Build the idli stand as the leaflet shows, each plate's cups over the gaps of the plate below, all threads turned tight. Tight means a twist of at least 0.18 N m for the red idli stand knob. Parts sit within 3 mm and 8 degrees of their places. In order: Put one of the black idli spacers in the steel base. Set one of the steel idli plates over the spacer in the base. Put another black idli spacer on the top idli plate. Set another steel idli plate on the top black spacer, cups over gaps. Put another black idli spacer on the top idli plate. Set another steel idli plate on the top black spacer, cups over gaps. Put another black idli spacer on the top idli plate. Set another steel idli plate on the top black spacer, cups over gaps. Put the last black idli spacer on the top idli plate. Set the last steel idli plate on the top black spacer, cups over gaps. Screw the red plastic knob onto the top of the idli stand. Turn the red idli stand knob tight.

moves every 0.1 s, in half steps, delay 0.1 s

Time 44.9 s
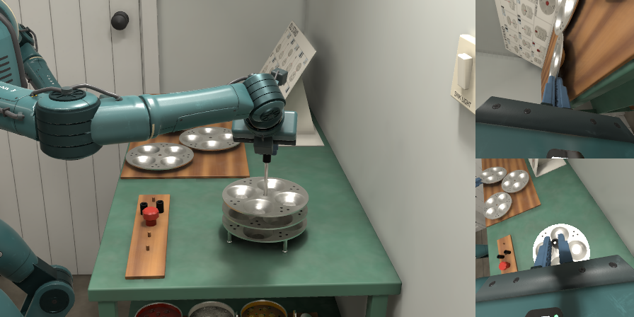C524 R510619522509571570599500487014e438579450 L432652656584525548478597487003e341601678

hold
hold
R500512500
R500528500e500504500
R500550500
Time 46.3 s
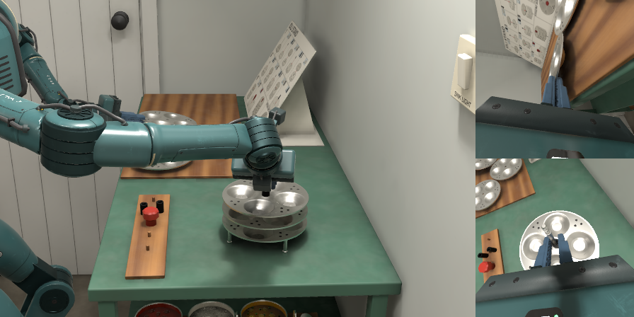C524 R510636522509571570599500487014e438586452 L432652656584525548478597487003e341601678

hold
R500504500500500500518 L500490500503500496500
L500478500505500491500
L502460499509500482500
L503444496515502475500
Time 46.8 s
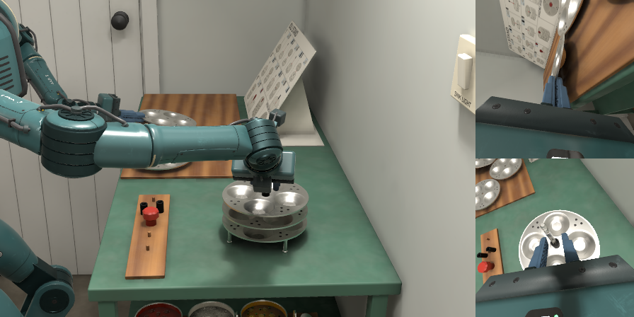C524 R510637522509571570599500487032e438586452 L432648656585519549484598490003e341601678

R498490492 L509436482516504473500
R499480479 L520432464514506478500
R500468453500504500500 L539432437508512485500e531522494
R504466429498510501500 L552434413503516492500e544532490
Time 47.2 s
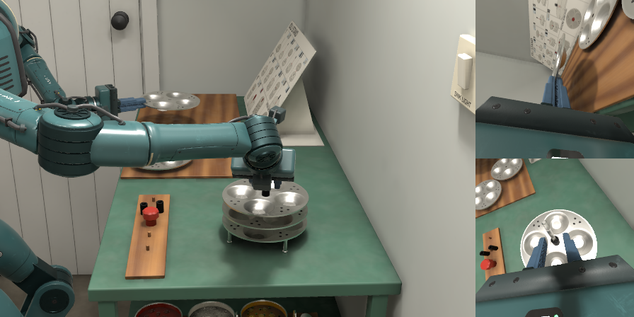C524 R510633517510571570599500486032e436585449 L436634649589501546499600499003e344604677

R514478403497518499500 L558438399501520497500e556542482
R525494384497526499500 L559442392502520499500e566548475
R533506369496532502500 L562446389502520499500e577550470
R536510366496534502500 L561450387499522498500
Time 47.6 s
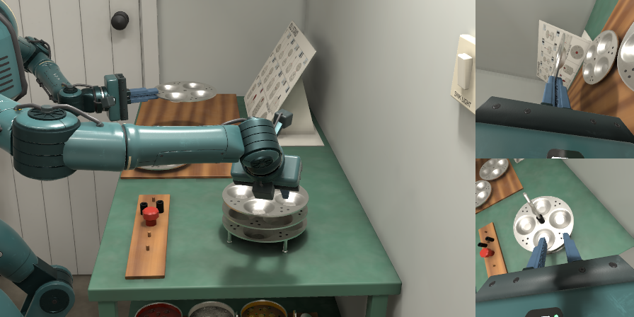C524 R516631491524572565594500466032e430583441 L450621624595500531500600500003e357613672

R535514368496534502500 L560456385499522498500
R533512378496532500500 L558458384499522498500
R526510406498524501500 L557462382500522500500e593528440
R516508437498516501500 L557466382502522499500e592516438
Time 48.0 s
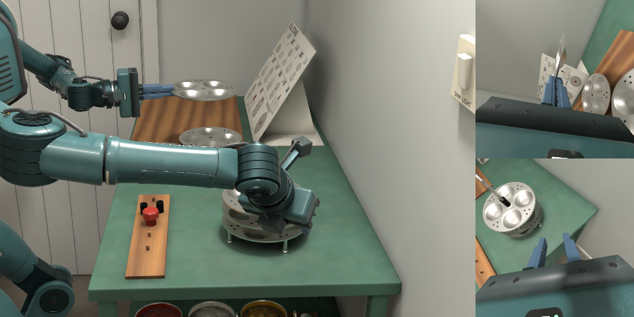C524 R521633470535574558586500449032e428584438 L461613603598500518500600499003e376622661

R509504472 L555472379502522499500e589512431
R502502490497504499500 L554476377500524500500e581508428
L553480378500524500500e574504427
L553484378499524498500e569498425
